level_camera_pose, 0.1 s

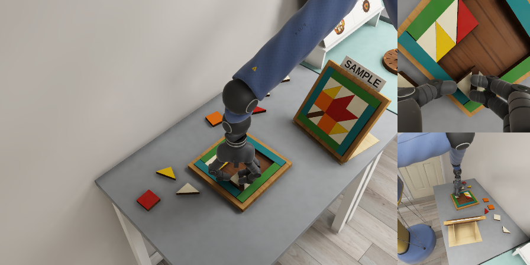R 54 1005 704, -1 100 -1, 100 1 -1, 21, tips 0 -24 159, 15 20 160, -15 20 160. Base. Camera 1045, -4 74 67, 100 6 0
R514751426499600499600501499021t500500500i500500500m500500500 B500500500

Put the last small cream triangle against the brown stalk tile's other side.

R513752426499600499600501498007t500504498i500498499m500498499
